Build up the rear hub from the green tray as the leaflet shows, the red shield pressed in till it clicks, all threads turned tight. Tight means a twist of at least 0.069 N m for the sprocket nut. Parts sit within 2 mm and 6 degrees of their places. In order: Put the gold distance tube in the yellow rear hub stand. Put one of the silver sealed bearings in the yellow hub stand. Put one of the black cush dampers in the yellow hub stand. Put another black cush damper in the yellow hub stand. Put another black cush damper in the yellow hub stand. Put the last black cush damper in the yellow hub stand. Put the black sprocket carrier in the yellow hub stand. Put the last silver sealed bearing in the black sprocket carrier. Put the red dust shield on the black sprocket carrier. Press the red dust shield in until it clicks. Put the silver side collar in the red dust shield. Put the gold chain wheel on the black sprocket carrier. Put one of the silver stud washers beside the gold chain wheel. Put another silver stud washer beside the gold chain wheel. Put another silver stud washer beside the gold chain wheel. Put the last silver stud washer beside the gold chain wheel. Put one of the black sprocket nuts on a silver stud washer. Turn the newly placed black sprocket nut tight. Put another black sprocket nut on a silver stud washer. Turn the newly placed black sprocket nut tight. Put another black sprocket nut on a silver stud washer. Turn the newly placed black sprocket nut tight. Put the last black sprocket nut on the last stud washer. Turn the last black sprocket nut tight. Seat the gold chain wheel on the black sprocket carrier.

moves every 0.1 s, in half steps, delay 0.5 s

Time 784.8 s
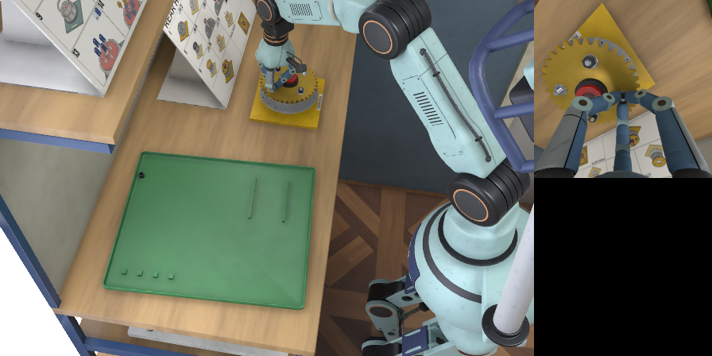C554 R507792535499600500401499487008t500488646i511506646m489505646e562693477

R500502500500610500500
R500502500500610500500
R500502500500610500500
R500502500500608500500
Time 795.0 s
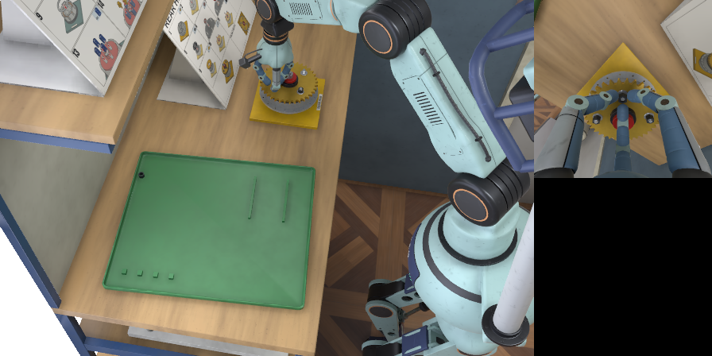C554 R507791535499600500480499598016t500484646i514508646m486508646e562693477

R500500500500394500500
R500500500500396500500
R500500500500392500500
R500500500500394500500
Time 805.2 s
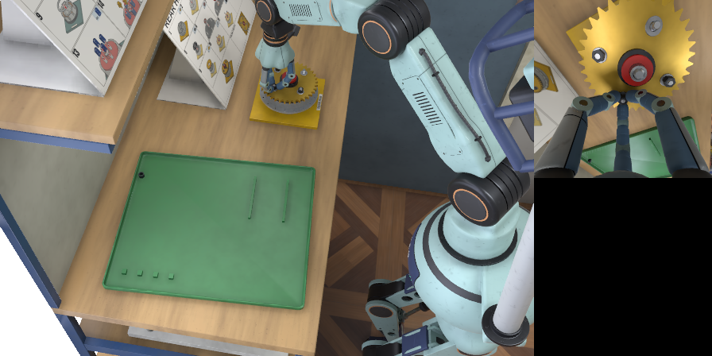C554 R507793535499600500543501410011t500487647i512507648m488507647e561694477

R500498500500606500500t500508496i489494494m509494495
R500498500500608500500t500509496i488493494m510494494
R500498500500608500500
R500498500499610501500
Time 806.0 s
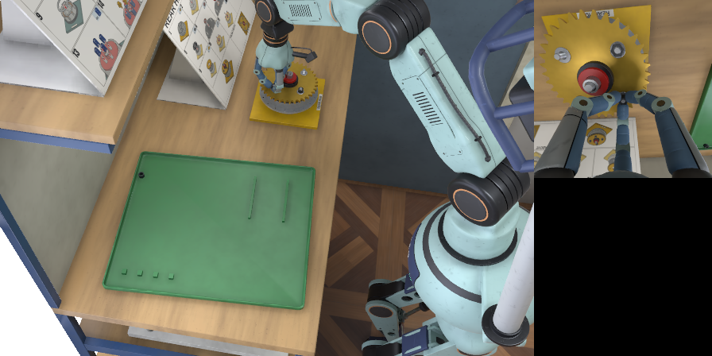C554 R507793535500600501423500436008t500488646i511506647m489506646e561694477

R500498500500606500500
R500498500500608500500
R500498500500608500500
R500498500500608500500
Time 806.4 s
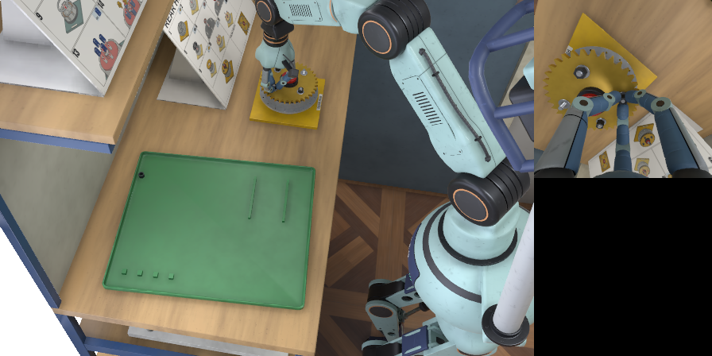C554 R507793535499600500401499513008t500488647i510506647m489506646e561694477

R500498500500606500500
R500498500500606500500
R500498500500608500500
R500498500501608501500
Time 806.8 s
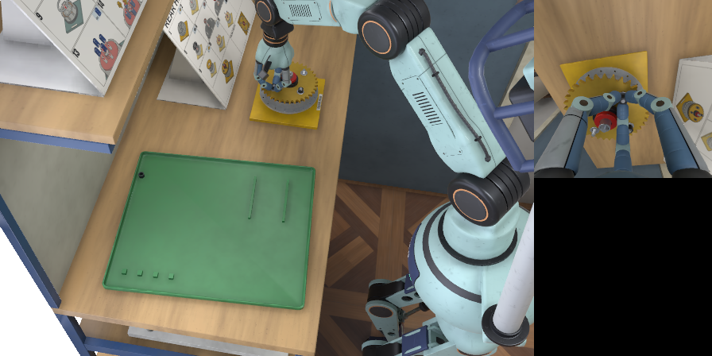C554 R507793535499600500441499581008t500488647i510506647m489506646e561694477

R500498500501606501500
R500498500499606501500
R500498500499606501500
R500498500500608500500
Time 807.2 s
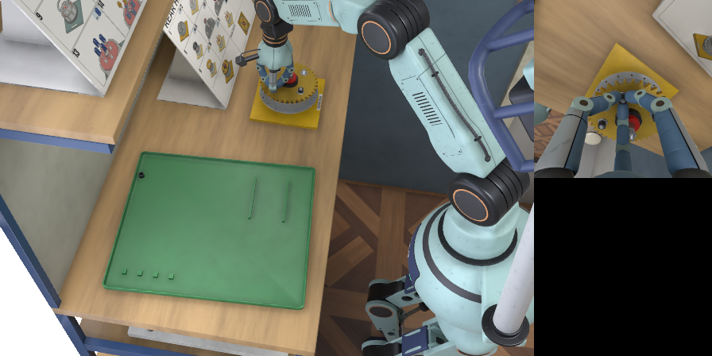C554 R507793535500600500519500598008t500488647i510506647m489506646e561694477

R500498500500600500500
R500498500500562500500
hold
Rt500507496i490494494m508494495
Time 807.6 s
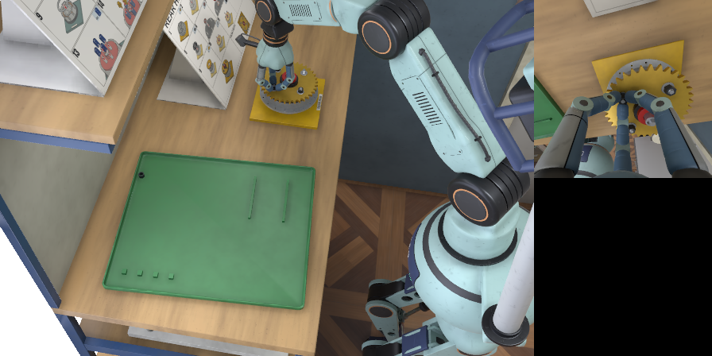C554 R507793535499600500584501554008t500488647i510506647m489506646e561694477

R500498500500500500500t500506497i492495495m506495496
hold
Rt500505498i494496497m505496497
R500494500500496500500t500502499i498499499m502499499
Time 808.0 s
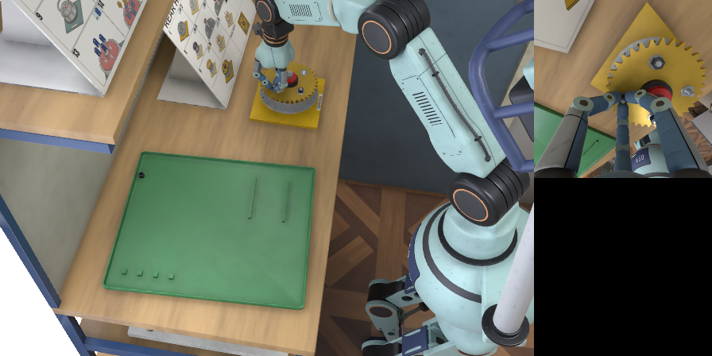C554 R507793535499600500600501498008t500488647i510506647m489506646e561694477

R500490500500490500500t500499500i501500500m499501500
R500490500500472500500t500497500i503501500m498502500
R501494499500450500500t500496500i503502500m497502500
R501498499500428500500i504502500m499501500
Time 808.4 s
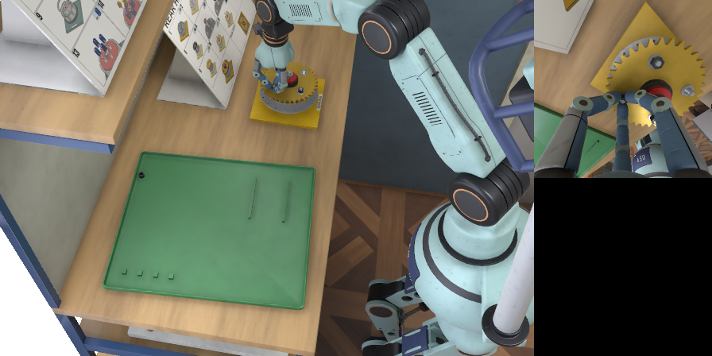C554 R507793536499600500600501498009t500488647i510506647m488506646e561694477

R500500500500410500500i502501500
R500500500500402500500
R500500500500402500500
R500500500500402500500m500501500
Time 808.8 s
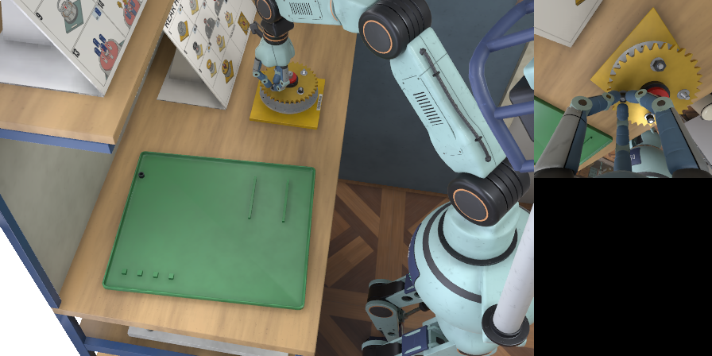C554 R507791535499600500599501514012t500486647i512507647m487507646e562693477

R500502500500400500500
R500502500500400500500
R500500500500400500500
R500498500500400500500
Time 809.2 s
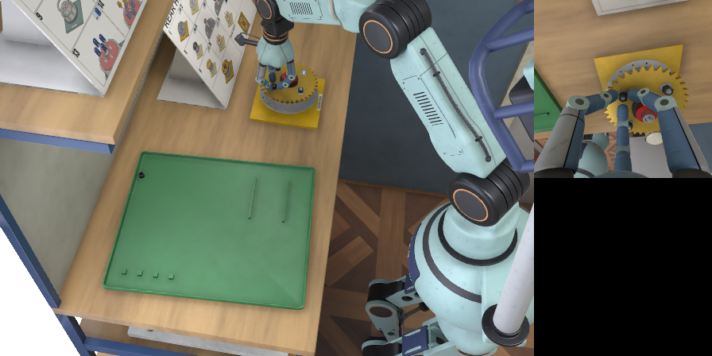C554 R507791535499600500568500573016t500483647i514508647m486508646e562693477

R500500500500400500500
R500500500500402500500
R500500500500402500500
R500500500501400501500
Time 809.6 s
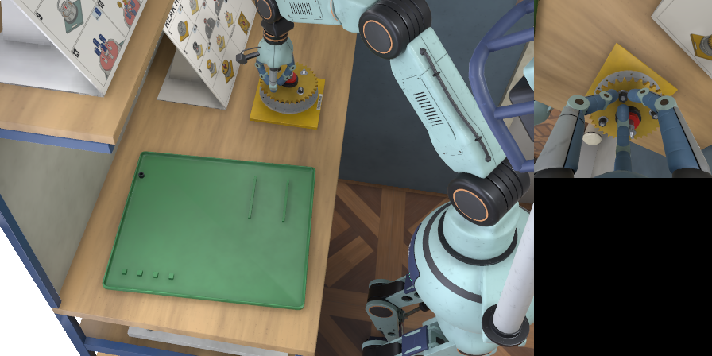C554 R507791535499600500499500600017t500483647i514508647m486508646e562693477

R500500500501400501500
R500500500501400499500
R500500500501402499500
R500500500500400500500
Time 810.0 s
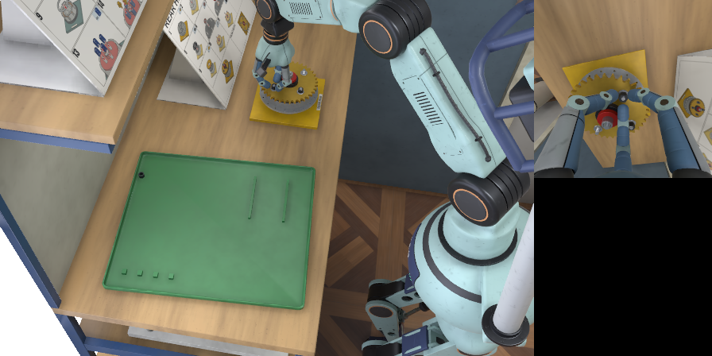C554 R507791535499600500430500571017t500483647i514508647m486508646e562693477

R500500500500402500500
R500500500501400499500
R500500500501406499500
R500502500500426500500
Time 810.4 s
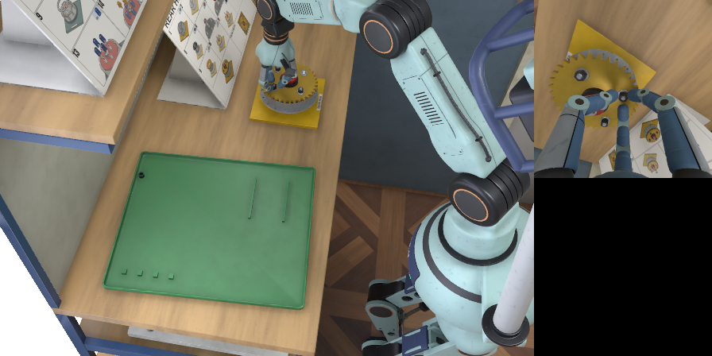C554 R507791535499600501400499503017t500483647i514508647m486508646e562693477

R500506500500452500500
R500508500500478500500
R500508500
hold
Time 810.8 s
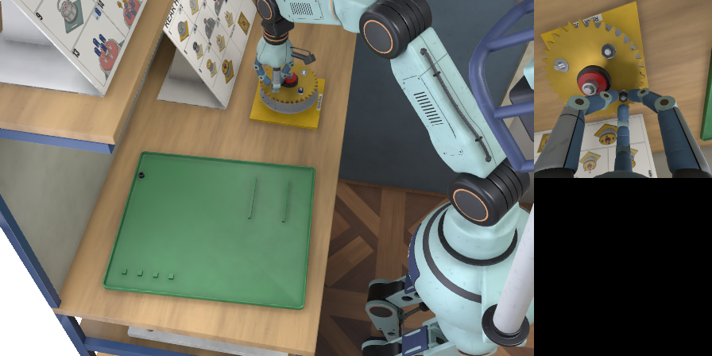C554 R507791535499600501425500434017t500483647i514508647m486508646e562693477

R500502500500500500500
hold
hold
hold
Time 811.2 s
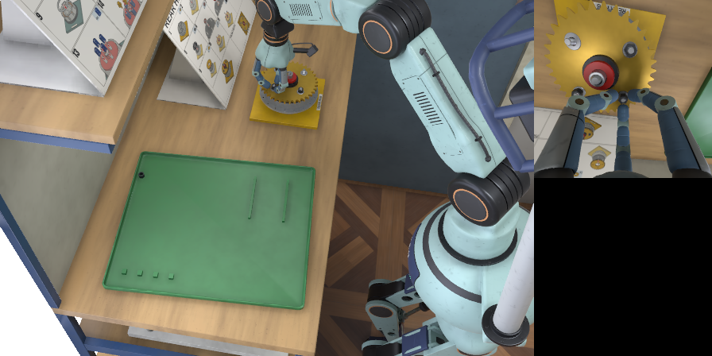C554 R507792535499600500448500414017t500483647i514508647m486508646e561693477

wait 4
R500502500500502500500t500506500i495497500m504497500
R500502500500504500500
R500500500500510500500i494497499
R500500500500518500500t500502499i498499499m501499499
R500500500500538500500t500510495i488493493m512493493
R500500500500558500500t500518489i478487484m522487485
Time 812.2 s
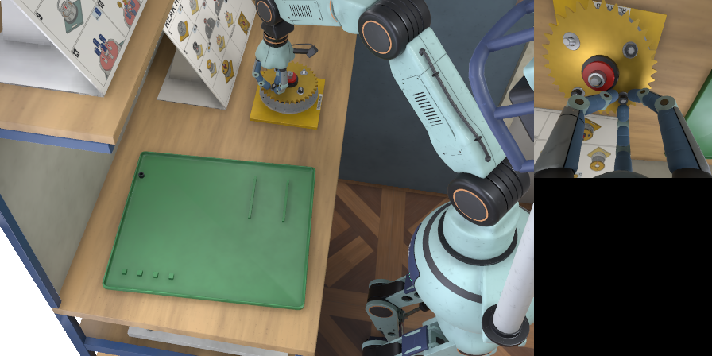C554 R507793535499600500448500415017t500484647i514508647m486508646e561694477

R500500500500580500500t500524485i471484477m528483478
R500498500500596500500
R499498499500604500500t500522486m526484479
R499498499500606500500
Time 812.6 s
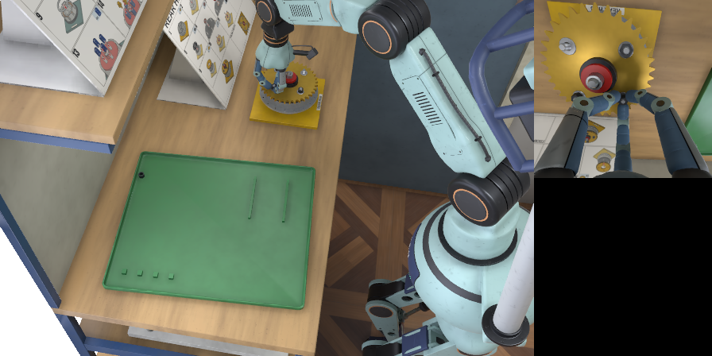C554 R507793535499600501439500421010t500487647i512506648m488507647e561694477

R500498500499608501500
R499498501499606501500
R499498501500606500500
R500498500500608500500
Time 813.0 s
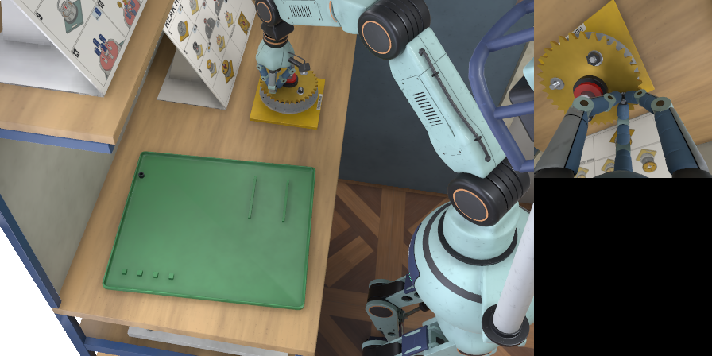C554 R507793535499600501404500473006t500489646i510506646m490506646e561694477

R500498500500608500500
R500498500500604500500
R500498500500606500500
R500498500500608500500m524481479
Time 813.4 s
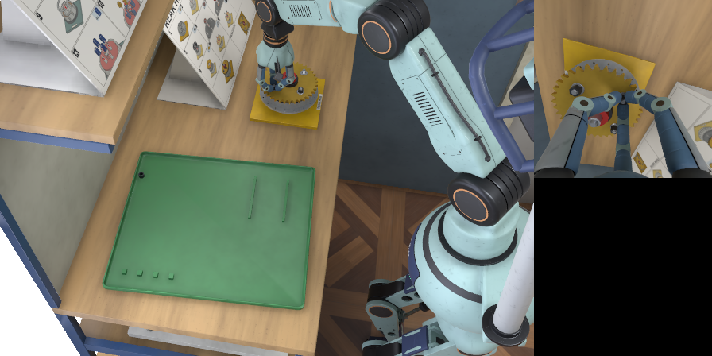C554 R507793535499600500414499551006t500489646i510505646m490506646e561694477

R500500500500610503500i471487478m520478480
R500500500500606503500i470489478m518477481
R500498500499606501500
R500498500499606501500
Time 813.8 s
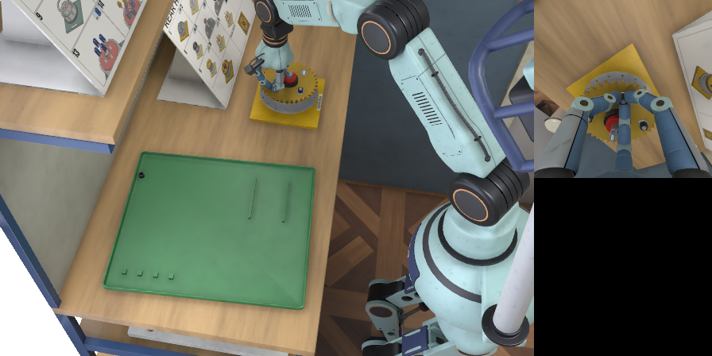C554 R507793535500600501477499597007t500489646i511504646m493509646e561694477

R500498500500606500500i469489478m518477482
R500498500500608500500
R500498500500606500500
R501498499500606500500
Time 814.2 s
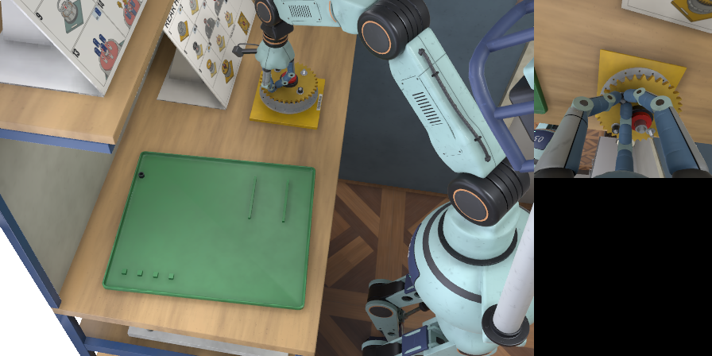C554 R507793536500600501556500583007t500489646i512503646m494509645e561694477

R501498499500606500500i470489478m518477481
R501498499500600500500
R501498499500562500500t501523485i468493478m517475481
R501500499500524500500t501523485i467496478m516474481
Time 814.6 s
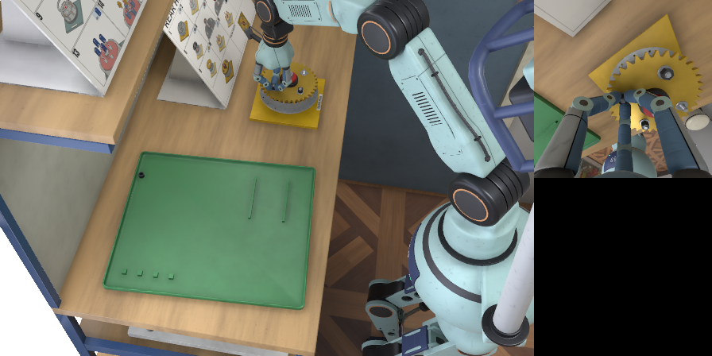C554 R507793536499600500599501517006t500488646i511504646m493508645e561694477

Rt501523485i468497479m515472481
Rt501523485i472499482m517471479
R495500494499496501500t501518490i481497489m517478484
R495500494499484501500t500506497i494500497m506493496
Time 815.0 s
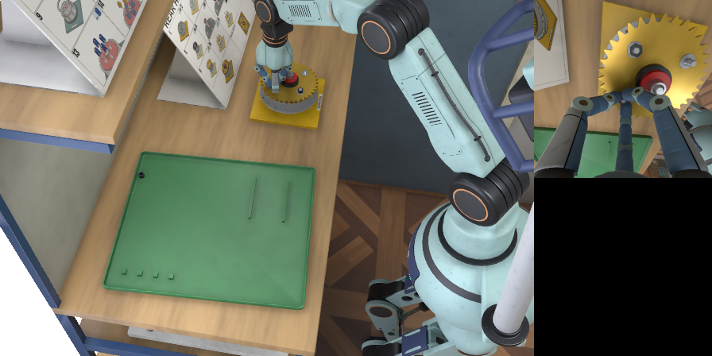C554 R507793536500600501584501447007t500488646i512499646m494509645e561694477

R496498493500468500500t500499500i501501500m500501500
R496492493500454500500t500497500i503502500m498502500
R498486494500448500500
R500484497500452500500t500499499
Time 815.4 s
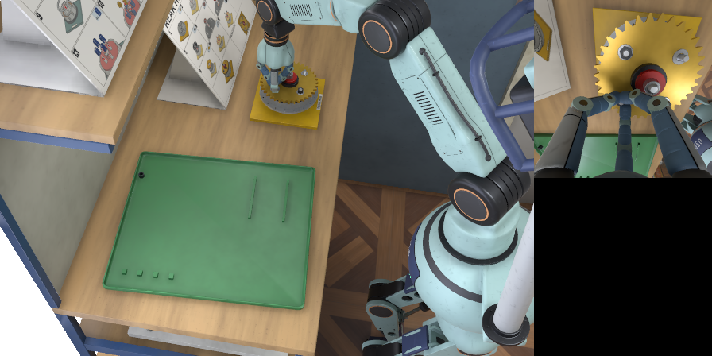C554 R508793536500600501582501442005t500489646i507498643m491509646e561694477

R500484500500460500500
R499490501500478500500t500499500i502504501m498499500
Ri503506502m498498500
Rt500499501i503507503m497497501
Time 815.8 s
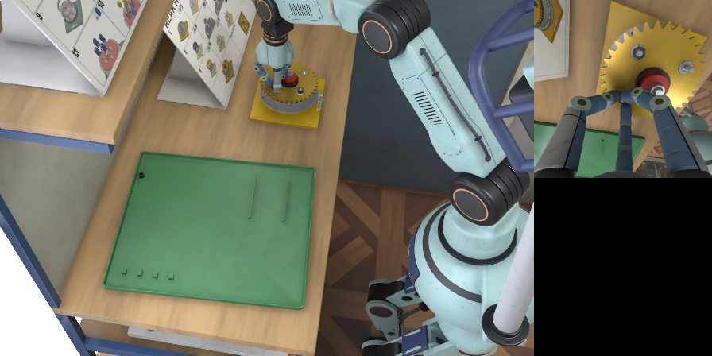C554 R507792536499600501594501465010t500486646i511499644m490511646e561693477

hold
R499498499499498501500t500504501i497501502m502496501
R491492492499490501500t500505500m504497500
R477486483501482501500t500504498i495498498m505497497
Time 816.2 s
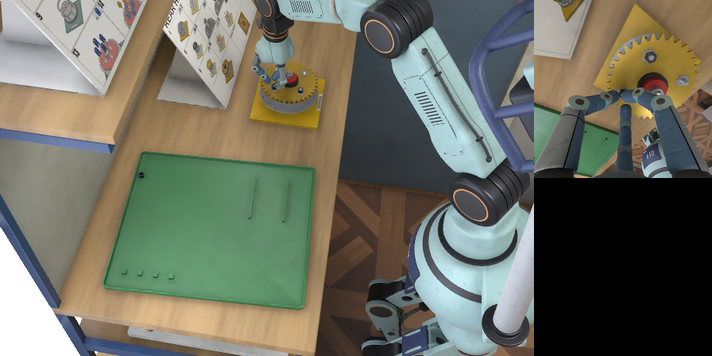C554 R507789535499600501599501487012t500485646i511501644m489511646e562692476

R452490467503466503500t500510495i487493493m513492493
R431496452502448506500t500501500i499500500m501499500
R412500439505434509500t500499502
R398500430506426510500i503502502
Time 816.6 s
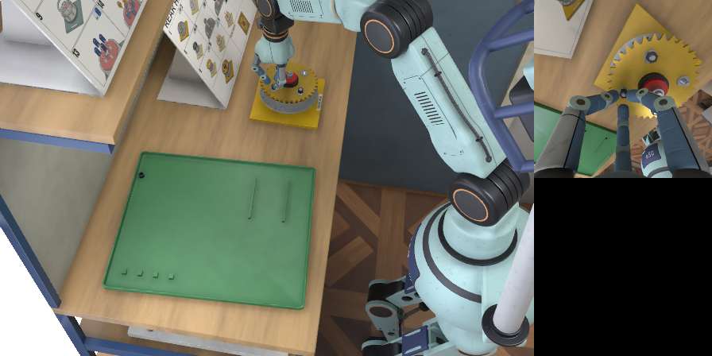C554 R506789535499600500599501489013t500486647i512507647m487508647e562692476

R391502425509422510500
R390502427511422509500
R388500425514422509500
R391500425514422509500
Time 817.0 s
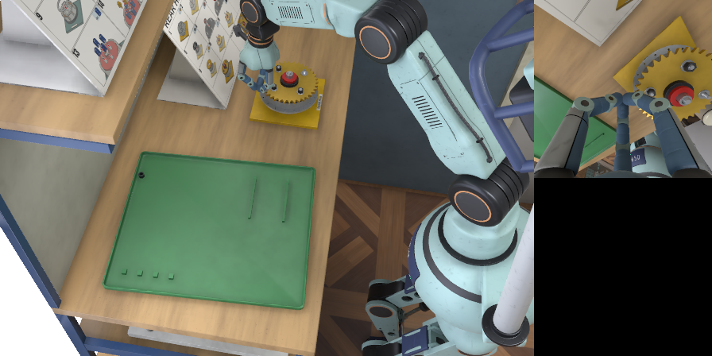C554 R495787527495600501598504520001t500491645i507504645m493504645e559692473

R391500425515422508500
R391502425516424510500
R388502425518424508500
R393500427519424507500
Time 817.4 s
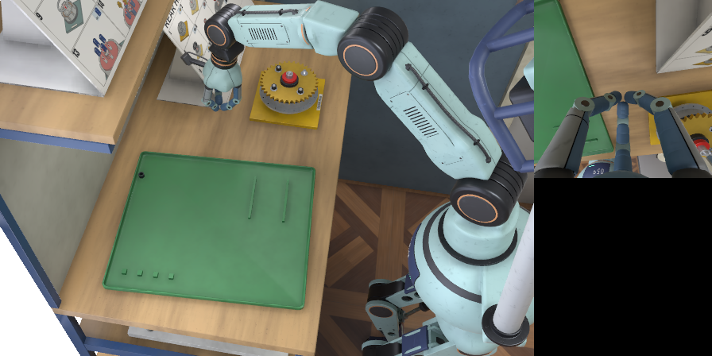C554 R471787510487599504569506572005t500489647i509506647m491505646e551696466

R406500436519432507500
R421502447518442505500
R444510464512460505500
R466520479508476503500
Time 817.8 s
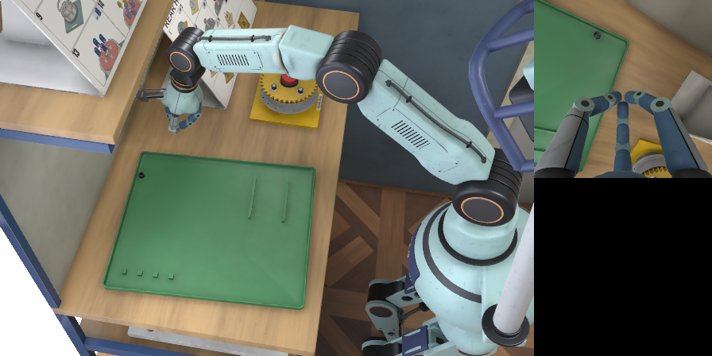C554 R447787493478597506517498599005t500489647i509506647m491505646e541704459

R485538492504488502500
R495554497
R500548500
R501532501
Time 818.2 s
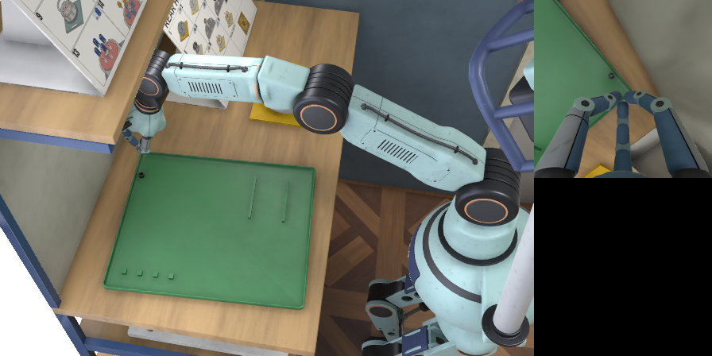C554 R428787479472596507470484594005t500489647i509506647m491505646e530719453

R501514501
hold
hold
hold
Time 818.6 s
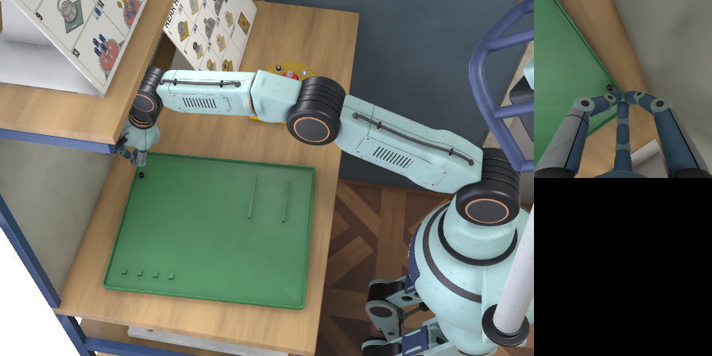C554 R425797477470595508463481591005t500489647i509506647m491505646e527726452

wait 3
R499504499
R499512499
R499522499
R499530499499502501500
R497534500
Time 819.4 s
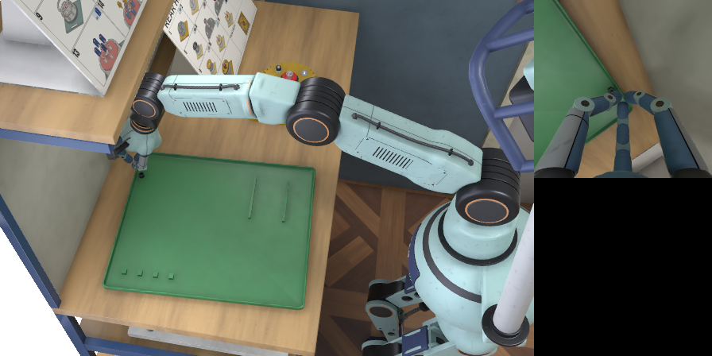C554 R425799477470595508463481591005t500489647i509506647m491505646e527727452

R500532500500500500500
R500524500
R500514500
R501508499
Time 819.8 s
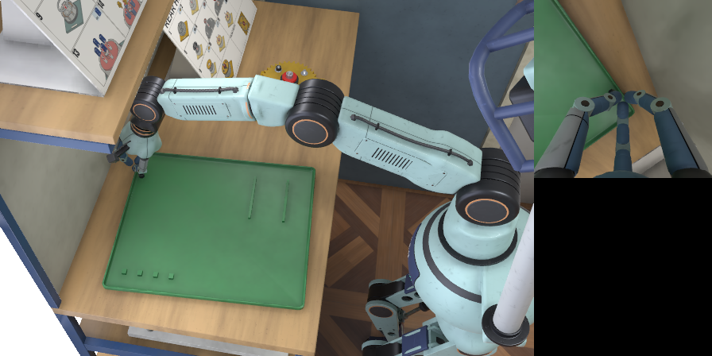C554 R424803477470595507463481591005t500489647i509506647m491505646e527728452

R503504500
R504502499
R506502500
R506502500
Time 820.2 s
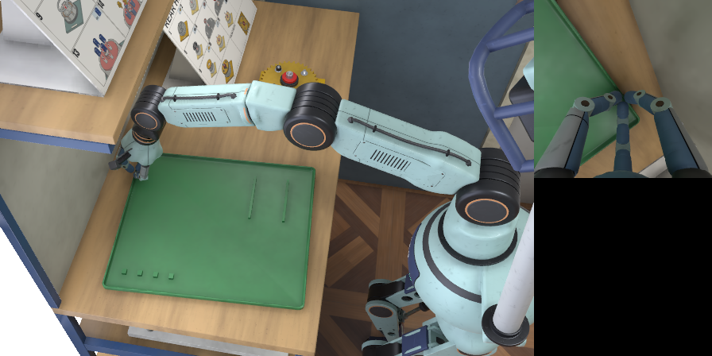C554 R424809477470595507464482591005t500489647i509506647m491505646e526730453

R507502499
R511502498
R516500497m498500501
R521500497
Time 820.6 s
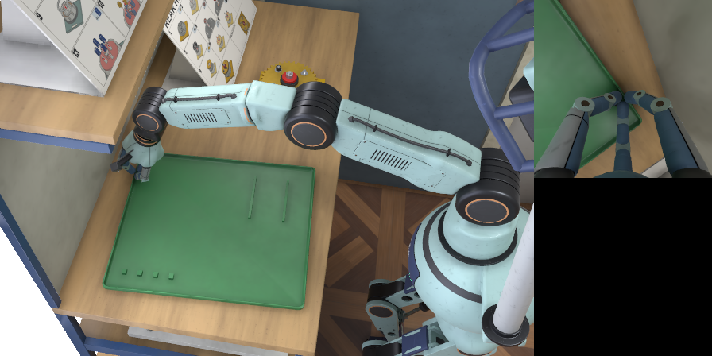C554 R425810477470595507464481591005t500489647i509506647m491505646e526730452

R521502497t500499499
R524502497
R526502496
R526500496
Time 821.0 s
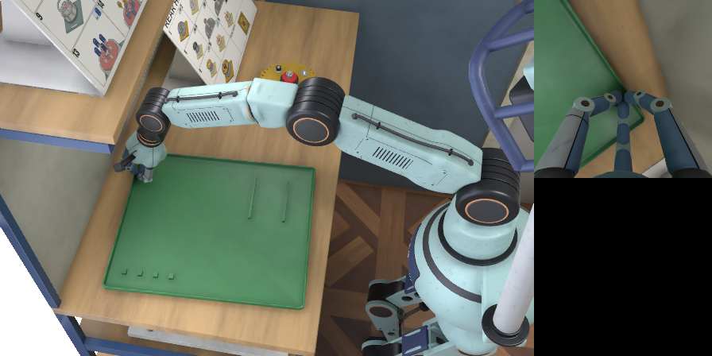C554 R427810476470595507464481591005t500489647i509506647m492506646e527727452

R526500496t500500501
R526500496m498500501
R524500497t500501501
R521502497m498499500
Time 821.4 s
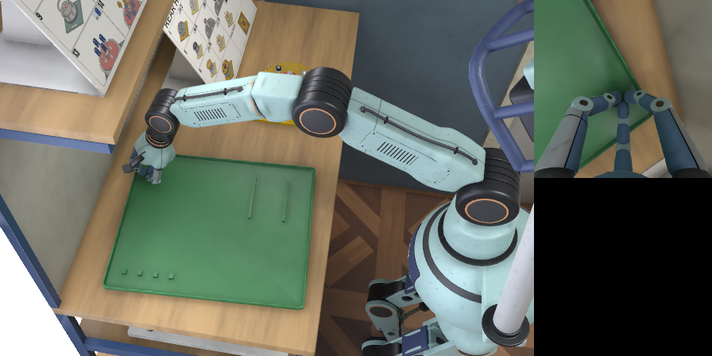C554 R432810476469595507464481591006t500489646i509506647m491506647e530720452

R519500497
R513500497m499499500
R507500499
R500496500
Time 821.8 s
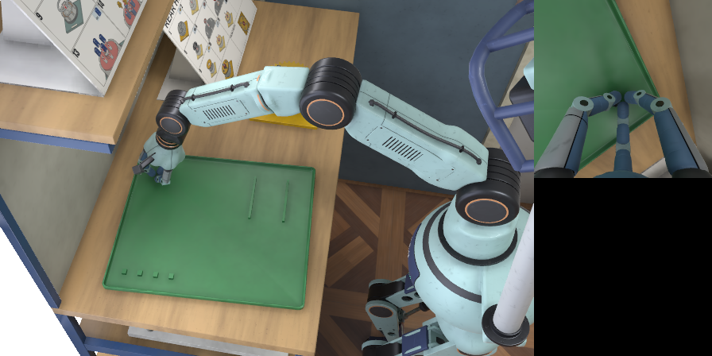C554 R438810475469595507464481591006t500489647i509506647m490506647e533713451

R499492501t500500499
R497490500m501500500
R497490500
hold
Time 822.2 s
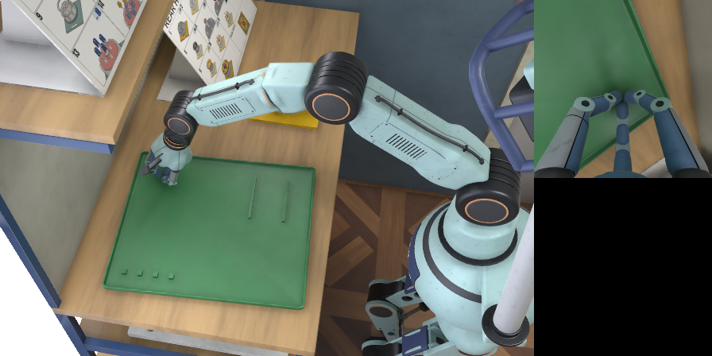C554 R441810475469595507464481591006t500489647i509506647m489505647e535709451

R500496500
hold
R500500500t500500501
R500498500500498497500t500493501i506503500m495503500
